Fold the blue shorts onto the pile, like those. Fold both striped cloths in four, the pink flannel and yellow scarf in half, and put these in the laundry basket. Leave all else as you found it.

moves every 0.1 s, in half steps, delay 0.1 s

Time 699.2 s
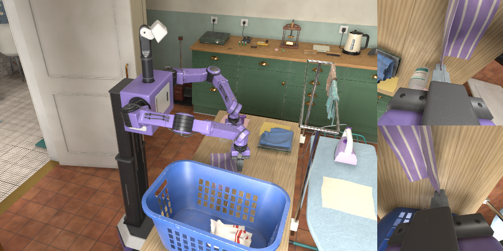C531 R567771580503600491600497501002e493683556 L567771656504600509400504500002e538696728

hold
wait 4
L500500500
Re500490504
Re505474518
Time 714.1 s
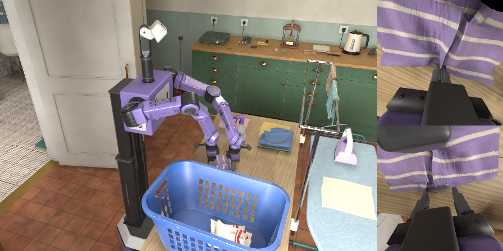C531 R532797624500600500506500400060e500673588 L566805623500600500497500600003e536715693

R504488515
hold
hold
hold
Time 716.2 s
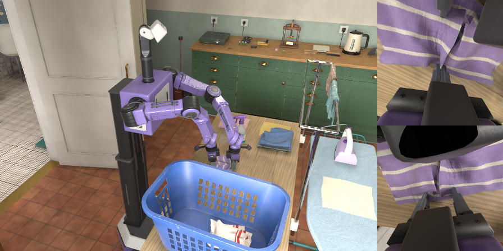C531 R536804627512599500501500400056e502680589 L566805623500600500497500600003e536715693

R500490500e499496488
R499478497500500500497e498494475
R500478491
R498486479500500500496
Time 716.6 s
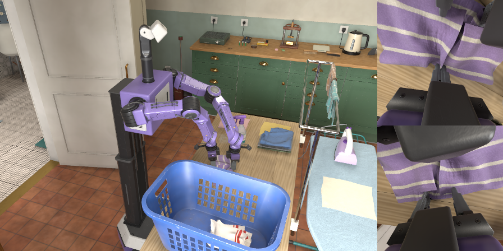C531 R536802627512599500501500400053e502680587 L566805623500600500497500600003e536715693

R500496458
R502502439
R503506442
R501512459e496506470
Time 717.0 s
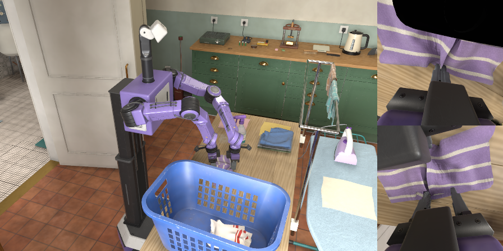C531 R536801619513599500501500400052e501678582 L566805623500600500497500600003e536715693

R501516478500500500497
R501520489
R500514496
R499508497
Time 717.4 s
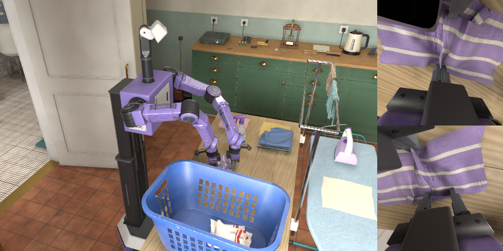C531 R536804614512599500501500400049e501679578 L566805623500600500497500600003e536715694

R502504490500494500500
R505504480500488500500
R507504470499480502500
R510504463499476502500
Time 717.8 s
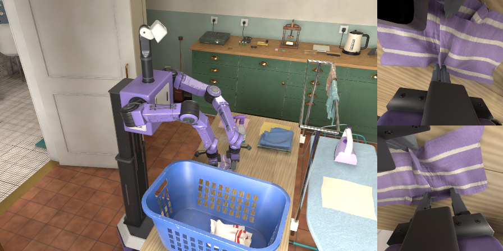C531 R537804612512599501507500400049e500680575 L566805623500600500497500600003e536715693

R513504462500474500500
R518504462500472500500
R518504466500474500500
R515504472500478500500
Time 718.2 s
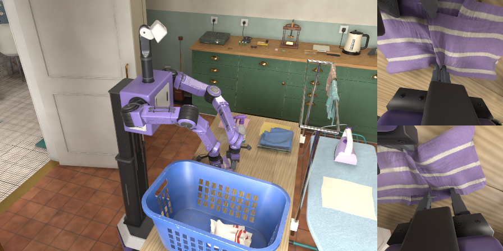C531 R539804606512599503522500403049e499682570 L566805623500600500497500600003e536715694

R509504480
R505504489500494500500
hold
R501504498
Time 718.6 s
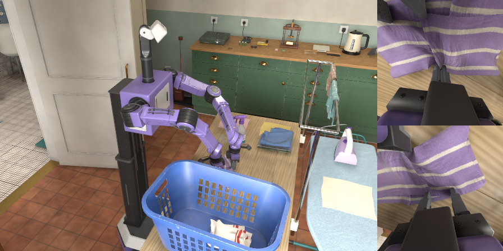C531 R541804603512599504530500405049e498683565 L566805623500600500497500600003e536715693

hold
R501500498500500500503
R498486499500502500500e496488494
R496470500e493478490
R492468507500506500500
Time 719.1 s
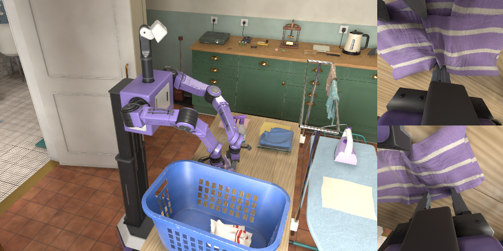C531 R541802603512599504529500404052e497681564 L566805623500600500497500600003e536715693

R486476516500508500503
R479488536500510500500
R475496550500512500500
R479506550499512502500
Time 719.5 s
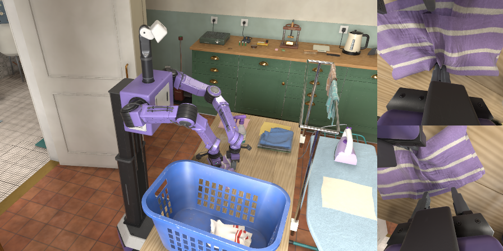C531 R537799609512599503523500403055e498677569 L566805623500600500497500600003e536715693

R490514537499510502500
R499522522
R503528508
R503526503e505526503
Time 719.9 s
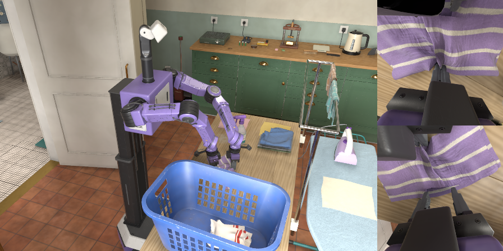C531 R536802614512599502519500402055e500679575 L566805623500600500497500600003e536715693

R502518501
R502510501
hold
hold
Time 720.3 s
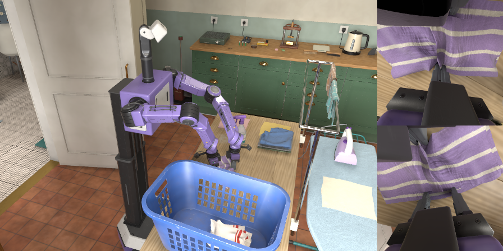C531 R536805614512599502519500402055e500681575 L566805623500600500497500600003e536715693

R501504498
hold
R501504498500500500491
R503504499
R504504500
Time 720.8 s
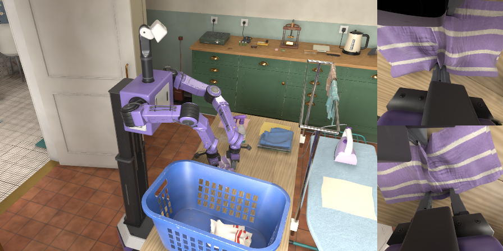C531 R536805614511599503519501402046e500681574 L566805623500600500497500600003e536715693

R504504500498500499503
hold
hold
R503504499500500500490
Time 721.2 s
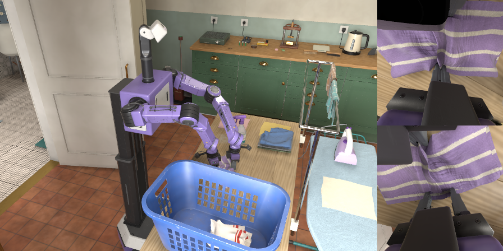C531 R537805614512599502519500402049e500681574 L566805623500600500497500600003e536715693

R501504498500500500490
R501504498
R501504498498500499503
hold
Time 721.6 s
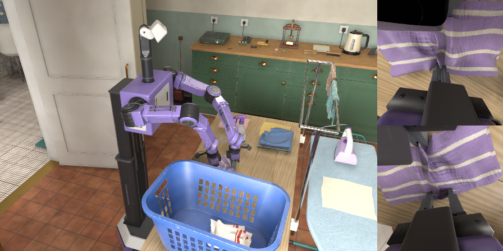C531 R537805614512599503519500402042e500682574 L566805623500600500497500600003e536715693

R500504500500500500490
R500504500500500500490
hold
R501504498498500499503
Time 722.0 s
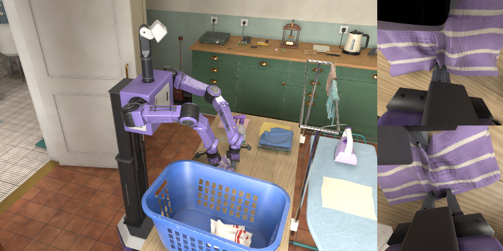C531 R537805614512599503519501402032e500682574 L566805623500600500497500600003e536715693

hold
R501504498500500500490
R501504498500500500490
R501504498
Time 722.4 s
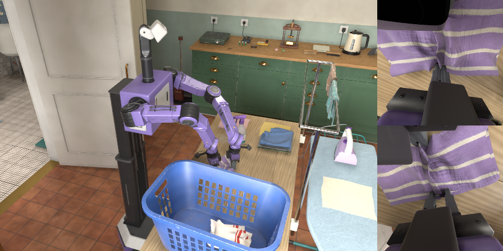C531 R537805614512599503519501402025e500681574 L566805623500600500497500600003e536715693

R501504498498500499503
R501504498498500499494
R500504500500500500490
hold
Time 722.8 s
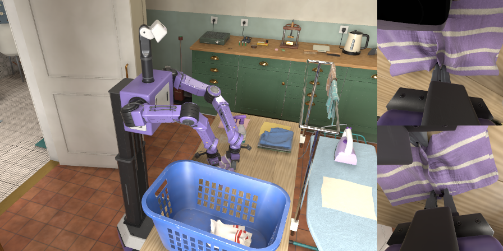C531 R537804614512599503519500402018e500681575 L566805623500600500497500600003e536715693

hold
hold
R501504498498500499494
hold
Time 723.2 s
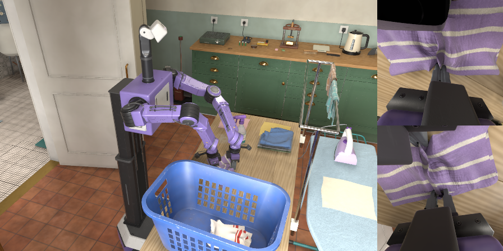C531 R537805614512599503519500402012e500681575 L566805623500600500497500600003e536715693

hold
hold
R501504498500500500495
hold
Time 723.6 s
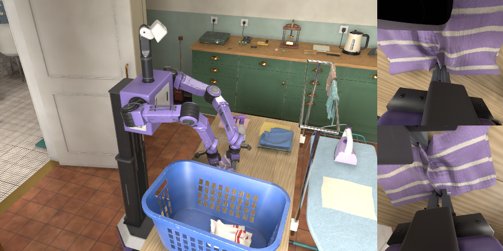C531 R537804614512599502519500402006e500681575 L566805623500600500497500600003e536715693

R501504498500500500495
hold
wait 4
R500494500499498502500 L501492498500498500500
R500484500499496502500 L500480500500494500500
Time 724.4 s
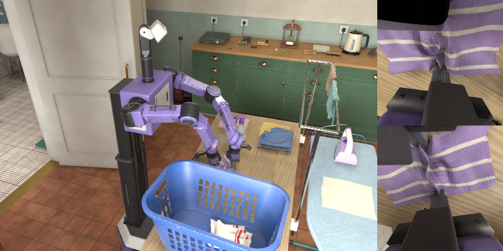C531 R537804614512599502519500402002e500681575 L566805623500600500497500600003e536715693

R500470500499494502500 L500468500499492502500
R498460499498492504500 L500460500499490502500e508484512
R497452501500492504500 L500452500499488502500e509480515
R500448500500492504500 L500448500500486500500e509476515
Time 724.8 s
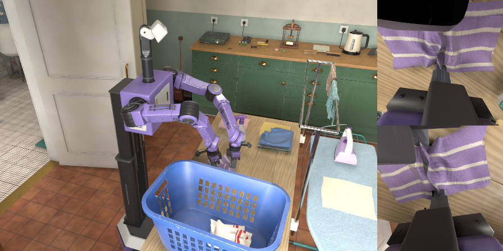C531 R537799614510599502523500403002e499677572 L566799623499600500492500600003e538711696

R500450500500492504500 L500450500499486502500
R500454500498492504500 L500454500501488503500
R497462501498492504500 L500462500499490502500
R500470500498494504500e491488485 L498470499500492500500
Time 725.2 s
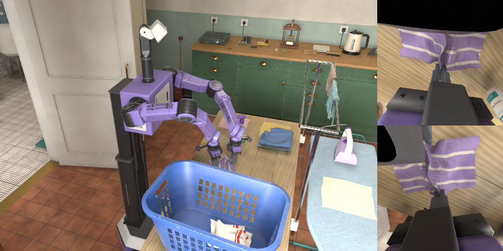C531 R537790614508600502528500404002e497671569 L566790623499600500483500599003e539706698

R500482500499496502500 L497482501500494500500
hold
hold
hold
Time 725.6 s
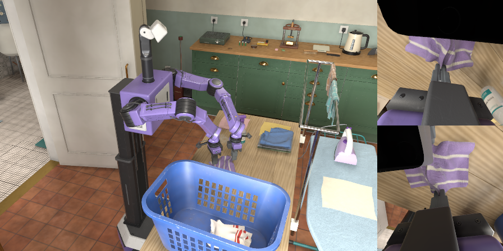C531 R537786614507600502530500405002e496671568 L565786623499600500480500598003e540705699

hold
hold
R499500502
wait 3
R500484500500498500500 L502482501500496500500
R500466500 L502466501500492500500
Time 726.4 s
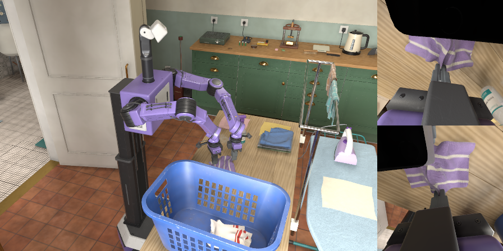C531 R537786614507600502530500405002e496670568 L565786623499600500480500598003e540704699

R500450500499496502500 L502450501499490502500
R499446497499496502500 L499446502499488502500e505478513
R502440496499496502500 L500438500499486502500
R502434496499494502500e478472477 L501436503501486503500
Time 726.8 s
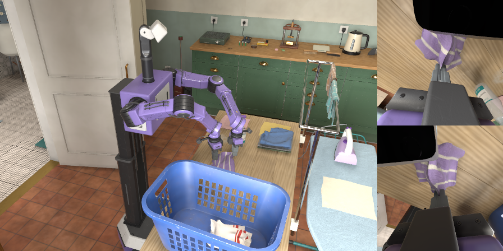C531 R537778614506600502532500405002e494666566 L566777623498600499474501597003e541701700

R503428495499492502500 L501428503501484503500
R501426494501490503500 L501424503501482503500
R503424493499486502500 L499422502499480502500
R504422491499480502500 L498422504499478502500e500460515
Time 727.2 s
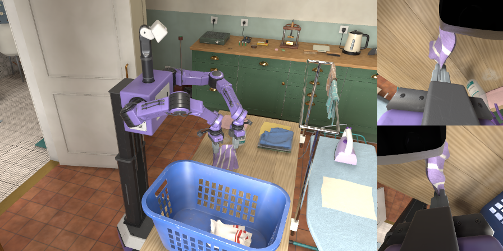C531 R537762613505600502538500407002e488658561 L566762624497600499462500593003e542691703

R505426489499478502500 L496426505499478502500e499462511
R507430485500478500500 L496430505501478503500e498466508
R507438485500480500500 L496438505501480503500
R505444485500482500500 L496444505499482502500
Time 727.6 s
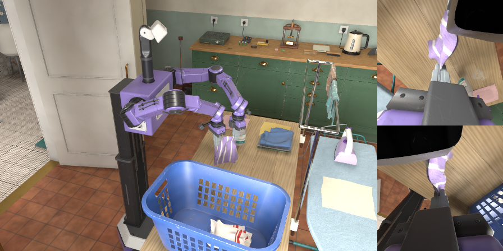C531 R539749610505600503550500414002e483654557 L565749625496600498449500586003e541684705

R504450486500484500500e482494481 L496450505499484502500
R506456487500488500500 L496456505499488502500
R504472491500492500500 L497472503500492500500
hold
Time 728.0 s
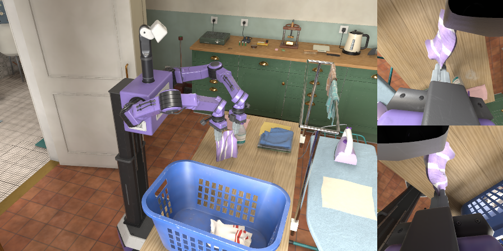C531 R539741608504600503557500418002e480653554 L565740625496600497442500582003e541679707

hold
L500500500
hold
hold
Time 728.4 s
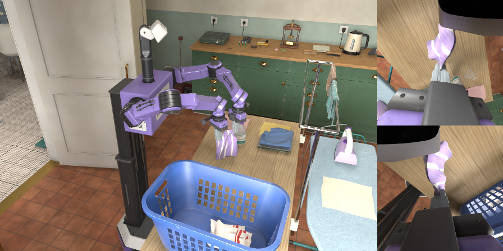C531 R539740608504600503558500418002e480653554 L565740625496600497442500582003e541679707

hold
hold
hold
hold
